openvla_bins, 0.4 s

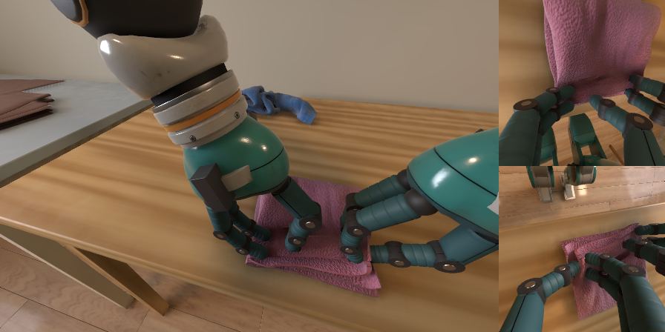R 129 90 191, -28 67 69, -89 -44 7, 4, tips 0 -10 144, 12 11 145, -12 10 145. L 30 86 203, 39 78 49, 89 -17 -43, 20, tips 0 19 145, 12 -18 147, -12 -18 147. Base. Head 14 39. Camera 230, 0 -78 -63

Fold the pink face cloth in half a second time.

131 128 126 136 109 141 0 128 128 128 128 128 128 128 127 128 128 128 128 128 128 128 45 128 128 128 128 128 128 128 128 128 128 128 128 128 128
